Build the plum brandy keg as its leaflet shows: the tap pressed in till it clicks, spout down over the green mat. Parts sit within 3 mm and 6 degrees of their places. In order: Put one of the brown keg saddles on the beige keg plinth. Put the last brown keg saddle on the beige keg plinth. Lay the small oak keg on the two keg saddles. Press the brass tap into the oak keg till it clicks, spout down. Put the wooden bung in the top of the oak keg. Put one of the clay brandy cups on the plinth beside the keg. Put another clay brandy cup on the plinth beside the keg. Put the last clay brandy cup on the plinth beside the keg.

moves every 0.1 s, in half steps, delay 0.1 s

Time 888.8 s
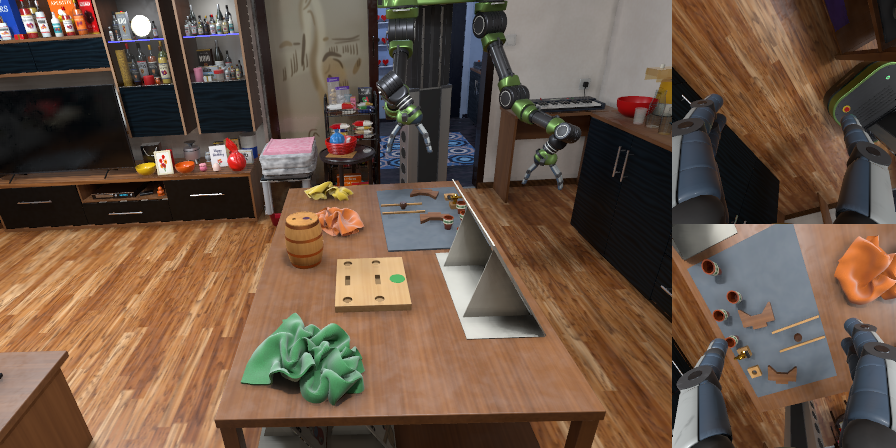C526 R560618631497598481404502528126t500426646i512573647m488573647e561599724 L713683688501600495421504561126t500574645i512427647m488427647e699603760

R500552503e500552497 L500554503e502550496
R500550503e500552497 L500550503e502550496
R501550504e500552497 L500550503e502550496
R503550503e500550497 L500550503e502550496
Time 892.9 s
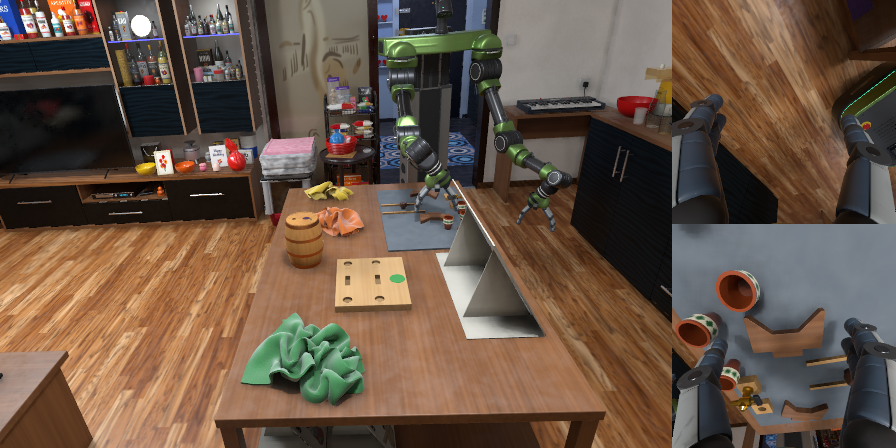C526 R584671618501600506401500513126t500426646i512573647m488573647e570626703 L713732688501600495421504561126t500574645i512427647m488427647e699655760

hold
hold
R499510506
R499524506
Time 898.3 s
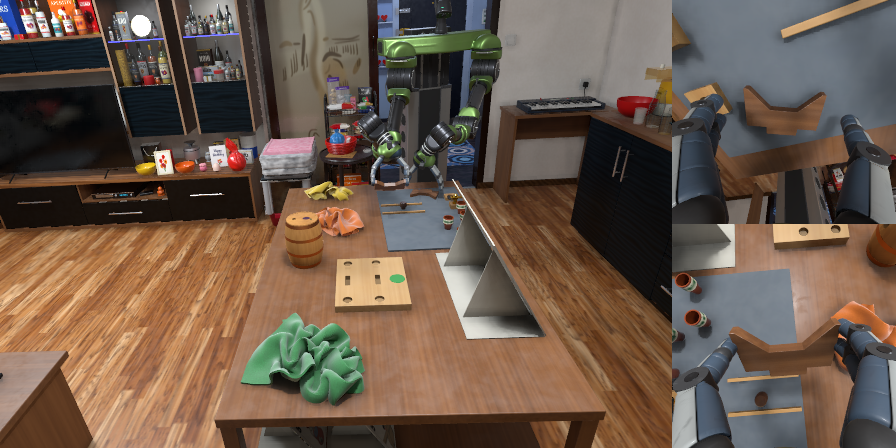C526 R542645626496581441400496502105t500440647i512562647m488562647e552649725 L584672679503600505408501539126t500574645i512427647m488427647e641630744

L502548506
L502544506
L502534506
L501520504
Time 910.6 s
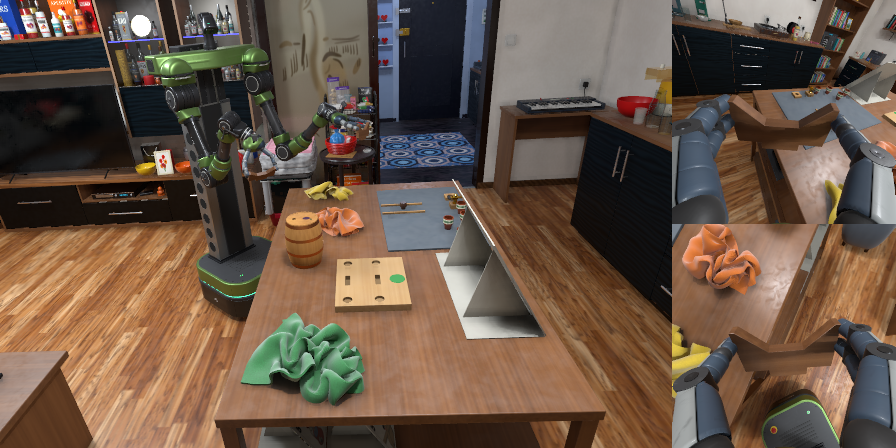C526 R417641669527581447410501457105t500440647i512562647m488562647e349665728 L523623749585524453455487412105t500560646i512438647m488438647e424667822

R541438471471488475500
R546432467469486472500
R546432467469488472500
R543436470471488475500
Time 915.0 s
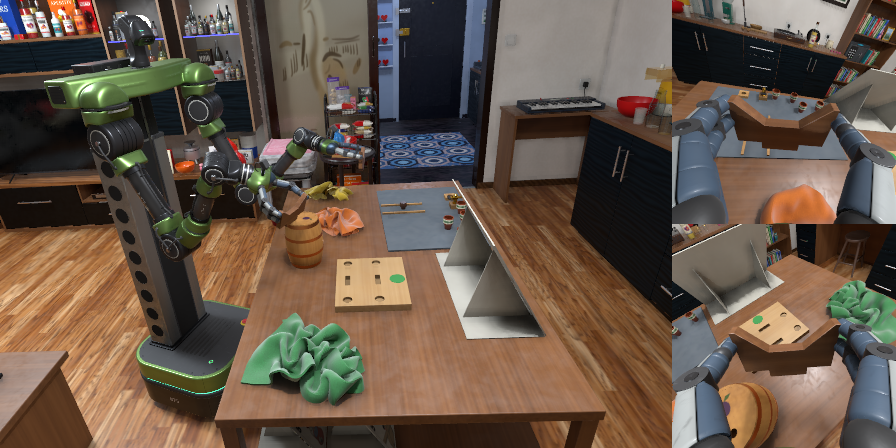C526 R462622528573550455443510418105t500440647i512562647m488562647e362663564 L516623644596524486489487401105t500560646i512438647m488438647e398667680

B506488504
B503493502
Rt500536499i500472501m500464501 B501495502
B502491502
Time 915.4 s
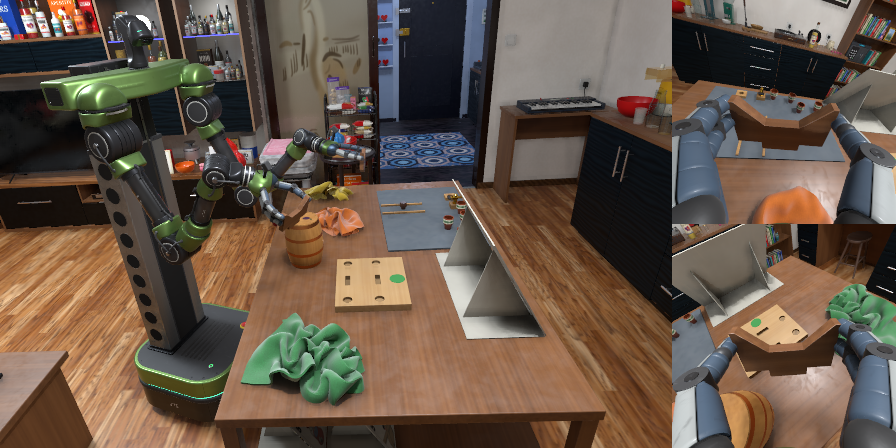C526 R463622525574550455444509418105t500440647i512562647m488562647e364663558 L516623641596524487490487401105t500560646i512438647m488438647e398667674

B504482504
B506472507
B508462509
B510454510
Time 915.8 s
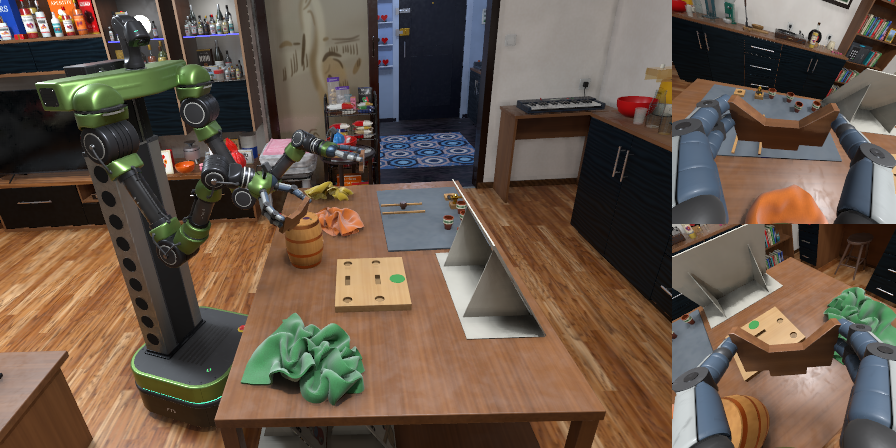C526 R464622520574550456445509417105t500440646i512562647m488562647e364663551 L515624637596524488491487401105t500560646i512438647m488438647e397667668

B511447512
B512441514
B514436515
B515433516
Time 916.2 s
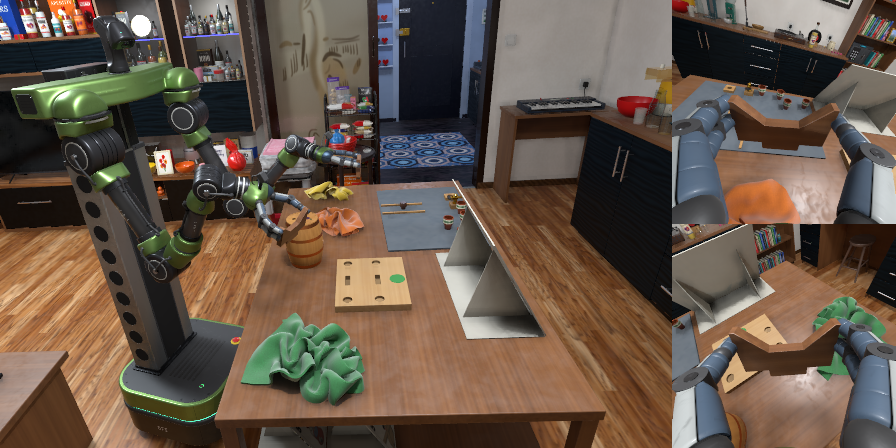C526 R464621501576550459448509415105t500440646i512562647m488562647e363663531 L511623620597524492495487401105t500560646i512438647m488438647e392667649

B516430516
B516429516
B515429516
B515431516
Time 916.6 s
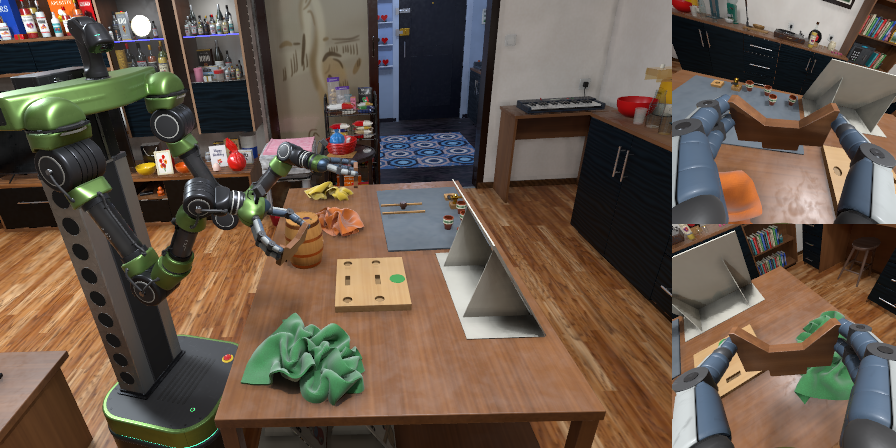C526 R466622478578550463452509413105t500440646i512562647m488562647e364663504 L508623599597524497500487401105t500560646i512438647m488438647e387667623

B514433516
B514438515
B512444513
B511450511
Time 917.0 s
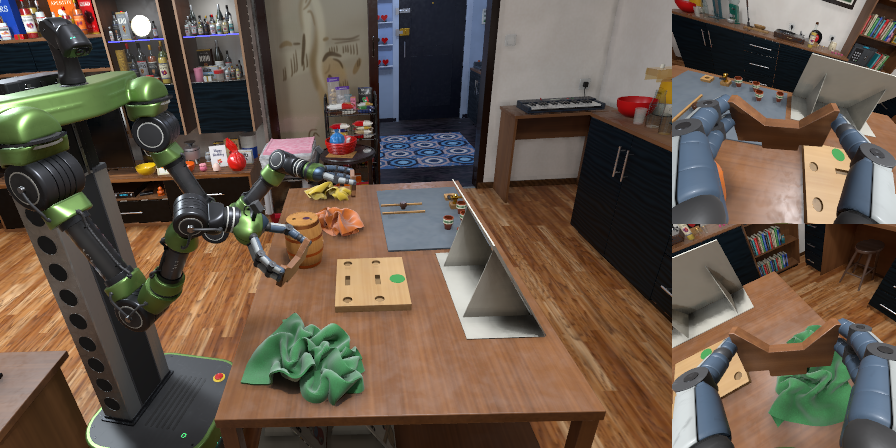C526 R469622456580550466456510411105t500440646i512562647m488562647e366663478 L505623579597524501504487401105t500560646i512438647m488438647e383667598

R499498506500500500500 B509457510
B507466508
B505475506
R498496507 B503485503
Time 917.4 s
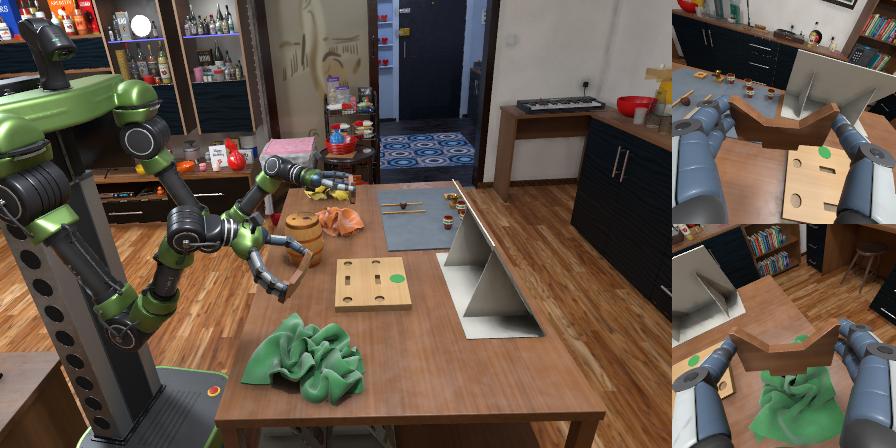C526 R471622443580551469458510410105t500440646i512562647m488562647e367663460 L503623567597524504507487401105t500560646i512438647m488438647e382667581

hold
hold
R499498508 B500500500
R507504515499498498500
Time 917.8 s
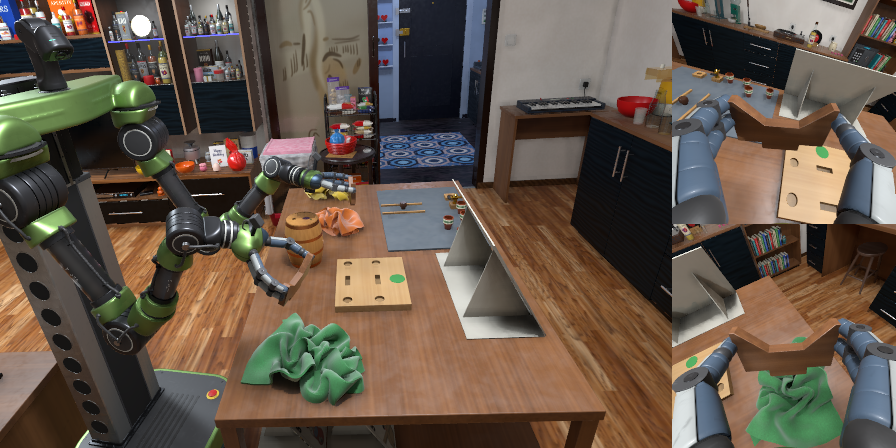C526 R471622442580550469459510409105t500440646i512562647m488562647e368663457 L503623566597524504507487401105t500560646i512438647m488438647e381667577

R518512524499496496500
R533522548496492493500
R545530572497490490500
R556538592495486488500
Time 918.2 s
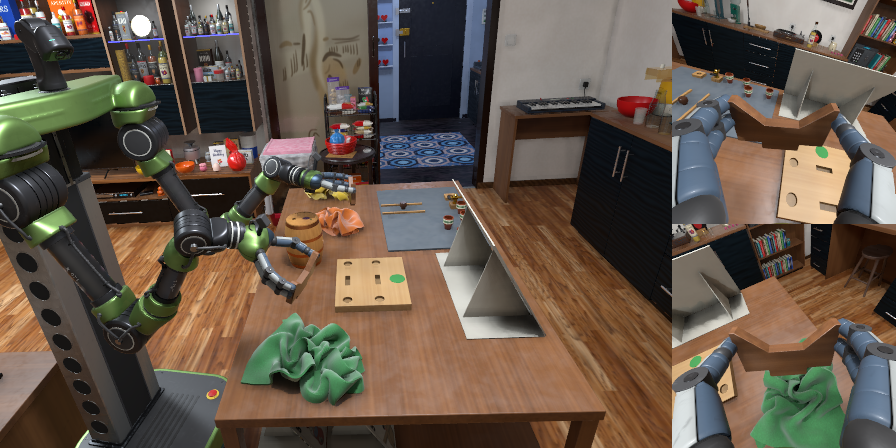C526 R475624447583548470462509408105t500440646i512562647m488562647e367664458 L503623565597524504507487401105t500560646i512438647m488438647e381667577

R560540601494486487500
R563542604493484485500
R563544604493484485500
R563544604493484485500
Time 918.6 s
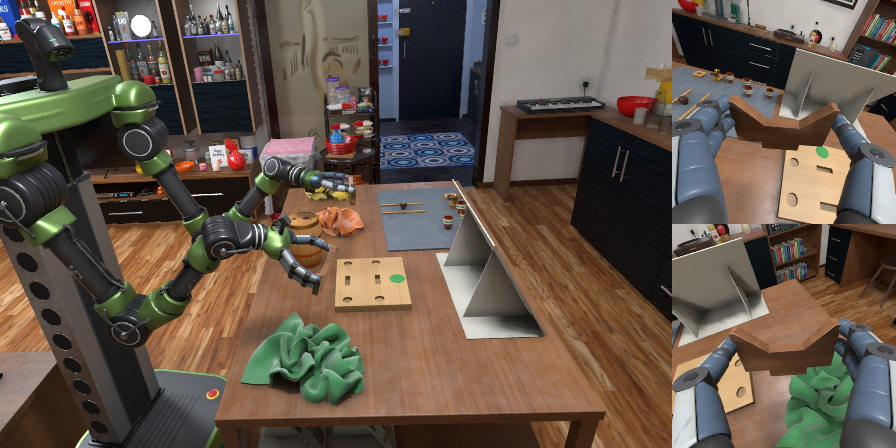C526 R486631464588541476470509405105t500440646i512562647m488562647e366665464 L503623566597524504507487401105t500560646i512438647m488438647e381667577

R563544604493486485500
R561542605493486485500
R560544606493486485500
R560542606496484485500
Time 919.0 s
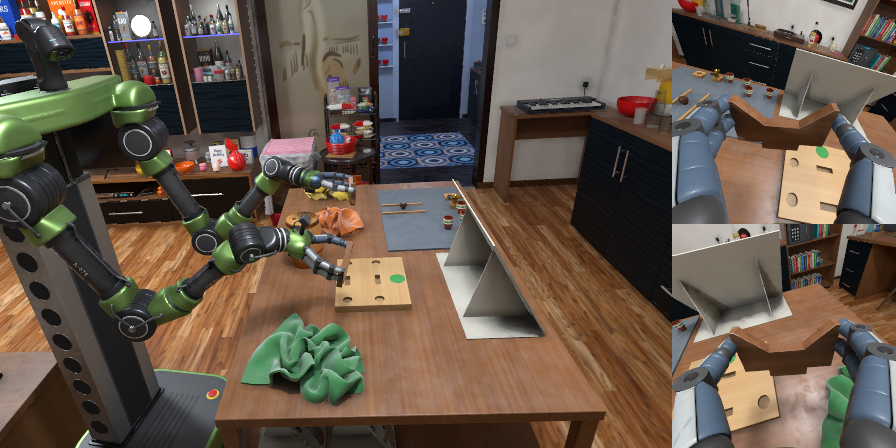C526 R497639482593532482478506403105t500440646i512562647m488562647e366665469 L503623566597524504507487401105t500560646i512438647m488438647e381667577

R560544606496486485500
R559544605494486487500
R557546606493486485500
R554548606491486486500
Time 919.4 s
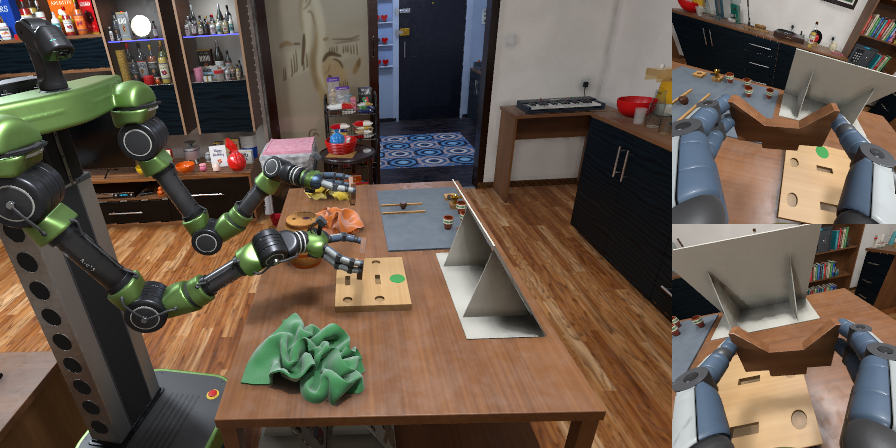C526 R508646501596524488487504401105t500440646i512562647m488562647e371662474 L503623566597524504507487401105t500560646i512438647m488438647e381667577

R552554603491488486500
R543564589493490488500
R533572571494492489500
R520568543495494494500
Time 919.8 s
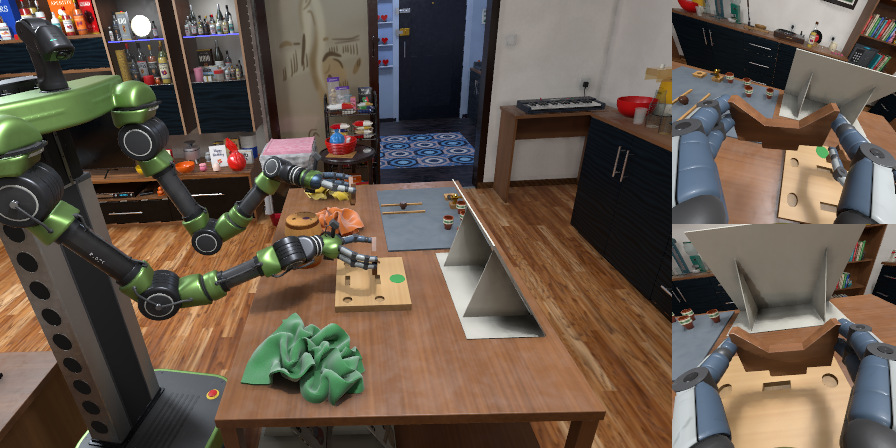C526 R517656518598516494493500400105t500440646i512562647m488562647e377658480 L503624566597524504507487401105t500560646i512438647m488438647e381667577

R509556521
R501536504
hold
hold
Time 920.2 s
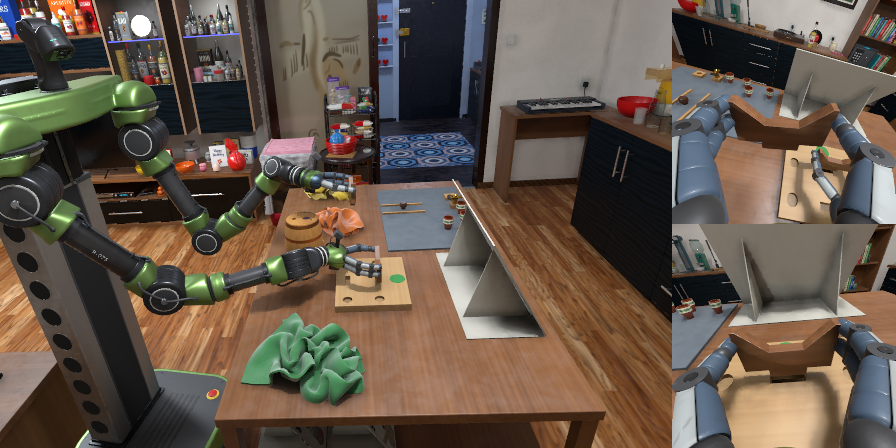C526 R519666522599514495495498400105t500440646i512562647m488562647e380656483 L503624566597524504507487401105t500560646i512438647m488438647e381667577

hold
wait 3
R497494497
hold
hold
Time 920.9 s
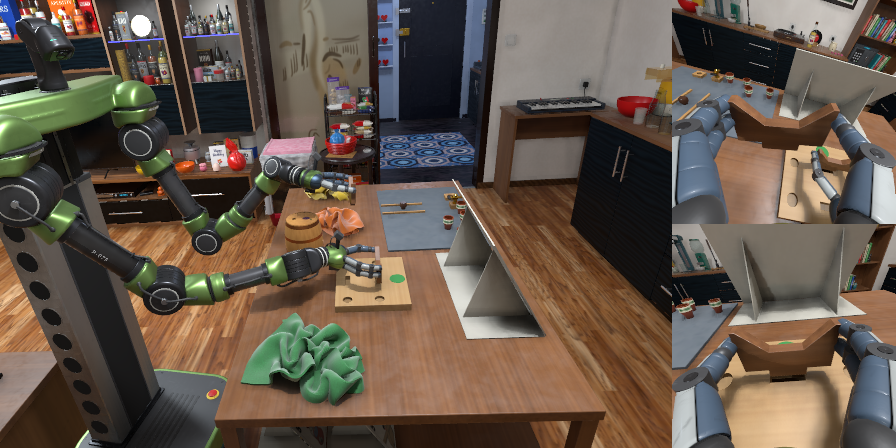C526 R519666522599514495495498400105t500440646i512562647m488562647e380656483 L503624566597524504507487401105t500560646i512438647m488438647e381667577

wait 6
R497498500
R496500501
R495504504
R495508504
R496510501
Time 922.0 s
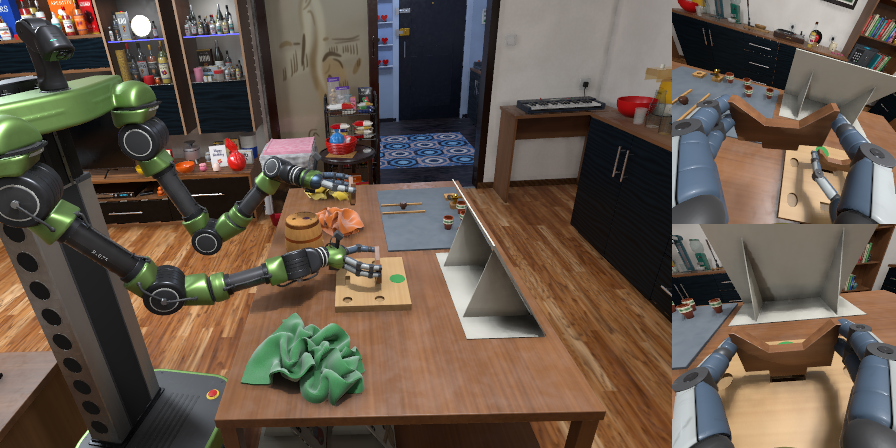C526 R519666522599514495496498400105t500440646i512562647m488562647e380656483 L503623566597524504507487401105t500560646i512438647m488438647e381667577

R497510500
R496510498
R497510500
R497510500
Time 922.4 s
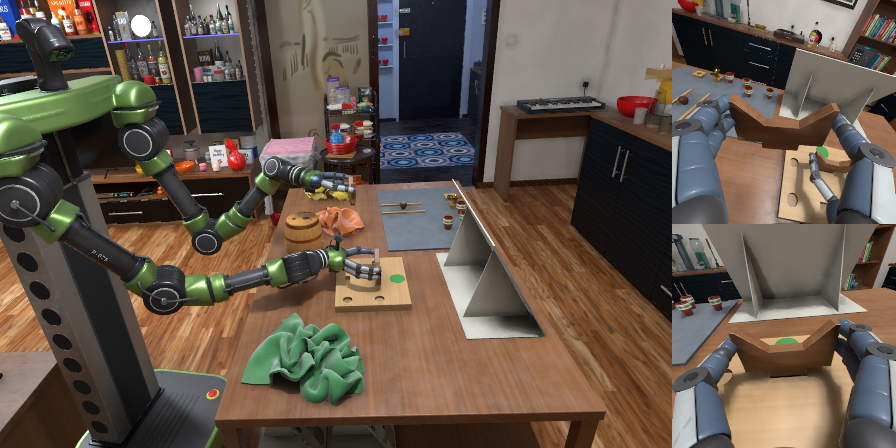C526 R519668523599514495496498400105t500440646i512562647m488562647e380656483 L503624566597524504507487401105t500560646i512438647m488438647e381667577

R497510500
R497510500
R497510500
R497510500
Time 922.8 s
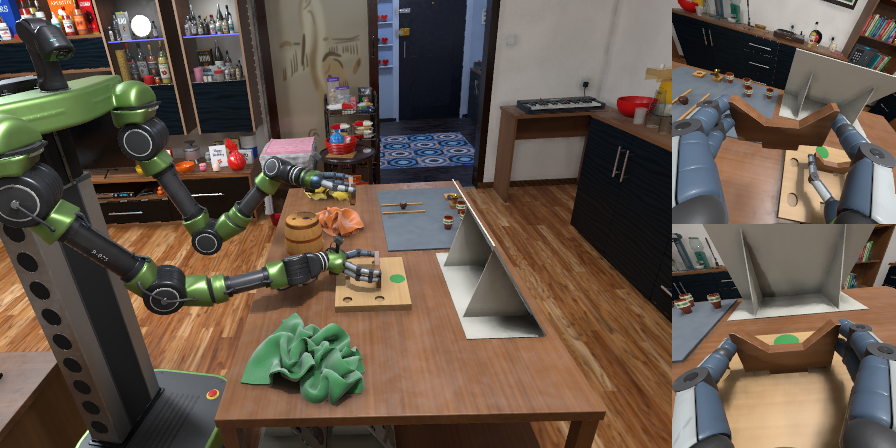C526 R519670523599514495495498400105t500440646i512562647m488562647e380656483 L503623566597524504507487401105t500560646i512438647m488438647e381667577

hold
R496502498
hold
hold
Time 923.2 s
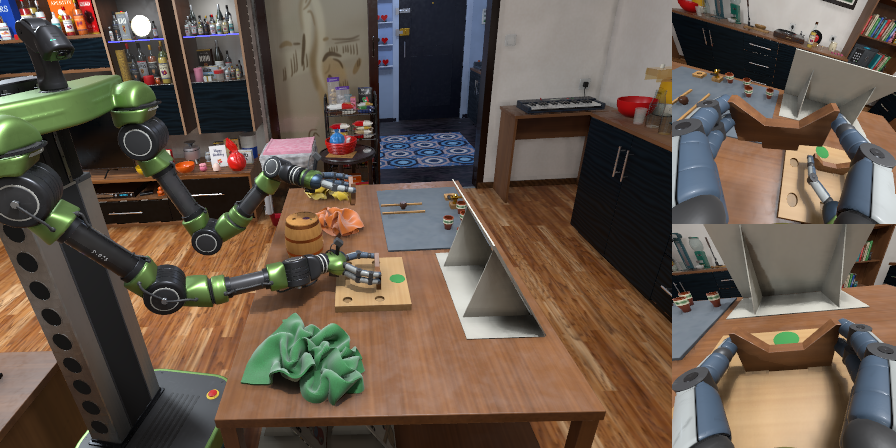C526 R519672523599514495495498400105t500440646i512563647m488562647e380655483 L503623566597524504507487401105t500560646i512438647m488438647e381667577

R499500498
hold
Rt500529500i500477501m500470501
Rt500511501i500491501m500489502 Lt500464499i500529501m500537501
Rt500499500i500501500m500501500
R497500500t500498500i500502500m500502500
R497500500500500500500t500497501i500503501m500503501
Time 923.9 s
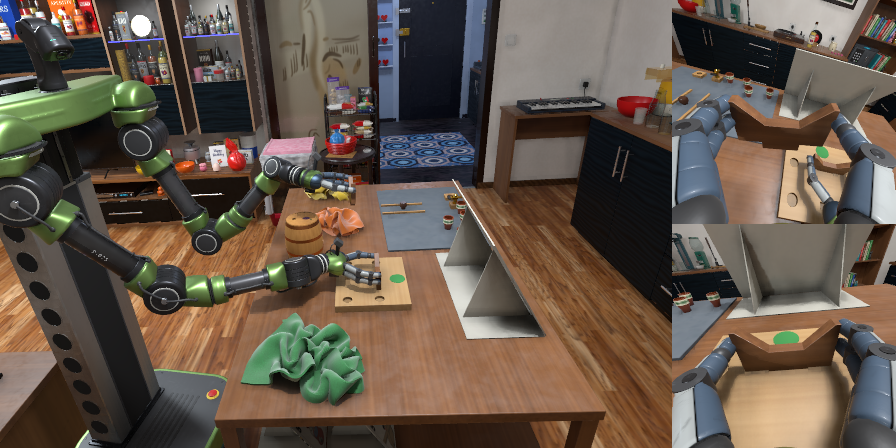C526 R519672523599514495496499400109t500438646i512564646m488564647e380655483 L503623566597524504507487401105t500561646i512438647m488438648e381667577

Rt500497501i500503501m500503501
Rt500489500i500508500m500507500
Rm500506499
Rt500493499m500505499
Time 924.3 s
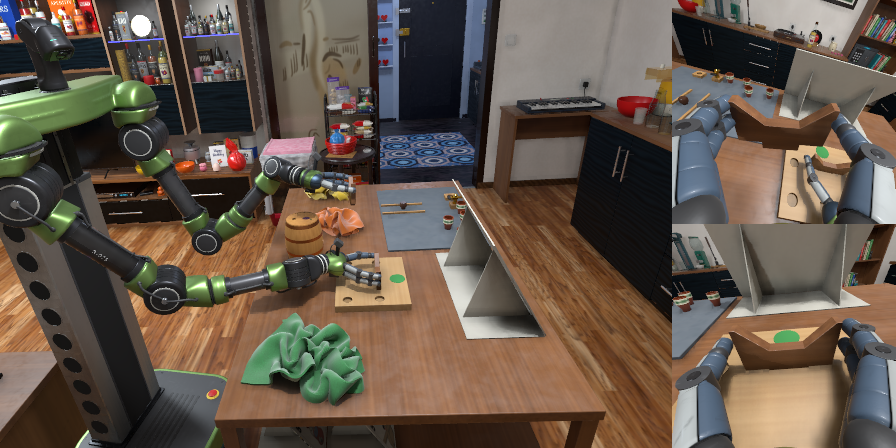C526 R519672523599515495496499400124t500429647i512572647m488571648e380655483 L503623566597524504507487401105t500561646i512438647m488439648e381667577

hold
R496496498
R487488497
R476476499
R460458499500498500500
